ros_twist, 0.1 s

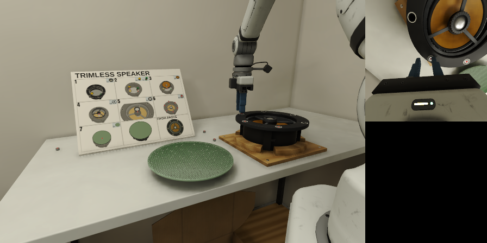R 374 -501 117, 0 0 -100, -53 85 0, 28. Camera 174 239 276, 51 -82 -27, -85 -52 -2

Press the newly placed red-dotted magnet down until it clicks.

twist: {linear: {x: 0.003, y: -0.001, z: -0.027}, angular: {x: 0.00, y: 0.00, z: 0.00}}
gripper: {position: 0.028}
